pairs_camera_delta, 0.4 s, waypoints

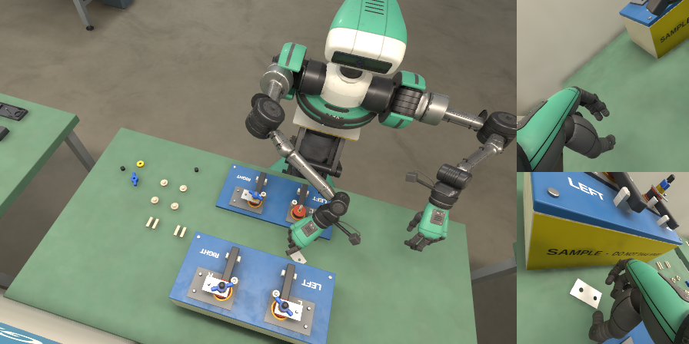R 135 245 973, -8 52 85, -85 41 -34, 31, tips 16 15 109, 16 77 108, 6 44 74, -10 40 66, -22 39 59. L 464 195 911, -9 53 85, 27 -80 53, 32, tips 15 -23 124, 24 -70 126, 6 -70 126, -10 -40 66, -21 -39 60. Base. Camera 990, 8 -52 -85

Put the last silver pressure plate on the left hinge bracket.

R: position x=-4 y=+29 z=+10 rotation rx=-0.7 ry=-0.2 rz=-0.3 grip=-3 thumb thumb_x=+0 thumb_y=+3 thumb_z=-2 index index_x=+0 index_y=-1 index_z=-1 middle middle_x=+0 middle_y=+0 middle_z=+1 ring ring_x=+0 ring_y=+0 ring_z=-1 little little_x=+0 little_y=+1 little_z=+0 | L: position x=-1 y=-1 z=+0 grip=-1 thumb thumb_x=+0 thumb_y=+1 thumb_z=+0 index index_x=+0 index_y=+1 index_z=+0 middle middle_x=+0 middle_y=+1 middle_z=+0 ring ring_x=+0 ring_y=+0 ring_z=+0 little little_x=+0 little_y=+0 little_z=+0 | base forward=+0 left=+0 turn_left=+0.0
